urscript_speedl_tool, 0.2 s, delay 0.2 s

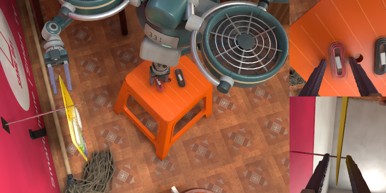R -257 1224 500, 25 4 -97, 97 2 25, 38. L 93 1581 687, 0 100 0, 97 0 23, 53. Camera 2045, 2 93 36, 100 -2 0

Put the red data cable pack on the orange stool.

speedl(in_tool([-0.004, 0.001, -0.023, 0.00, 0.00, 0.00]), a=5) # right
rq_move(95) # right
speedl(in_tool([0.000, 0.000, -0.025, 0.00, 0.00, 0.00]), a=5) # left
rq_move(86) # left
